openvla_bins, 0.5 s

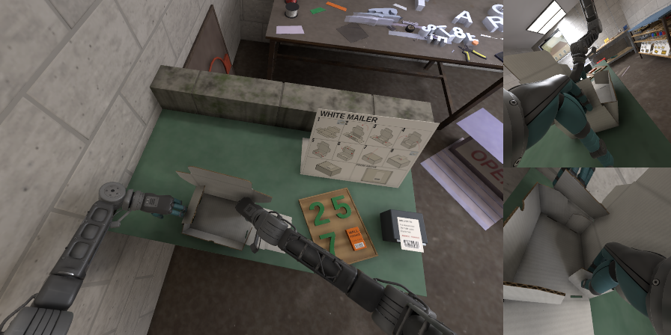R -21 173 838, 2 23 97, -75 -64 17, 0, tips 15 41 123, 17 52 126, 7 45 63, -10 43 55. L -267 172 785, 40 42 82, -91 14 38, 76, tips 23 32 114, 20 -59 125, 4 -60 126, -10 -40 66. Base. Head -5 66. Camera 1738, 0 -41 -91

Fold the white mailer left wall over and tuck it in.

128 128 128 128 128 128 0 128 128 128 128 128 128 128 128 128 128 128 128 128 128 128 128 128 128 204 128 128 128 125 132 127 128 128 128 128 128 128 128 128 128 128 128
